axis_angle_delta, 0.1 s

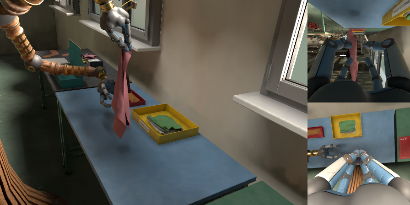R 575 -225 567, 47 0 -88, -68 -64 -36, 0, tips 0 -9 183, 10 1 184, 0 11 184, -12 -1 182. L 599 -3 200, 0 -95 -32, 71 22 -67, 64, tips 0 41 179, 41 0 179, 0 -42 178, -42 0 179. Base. Camera 104 -1315 808, 46 79 -40, 88 -48 6

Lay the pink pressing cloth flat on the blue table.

right position: 0.0 0.0 0.0; gripper: 0.0; thumb: 0.0 1.5 -0.8; index: -2.1 0.0 -1.1; middle: -0.1 -2.2 -1.1; ring: 1.9 0.1 -1.1
left gripper: 6.4; thumb: 0.0 0.0 0.0; index: 0.0 0.0 0.0; middle: 0.0 0.0 0.0; ring: 0.0 0.0 0.0
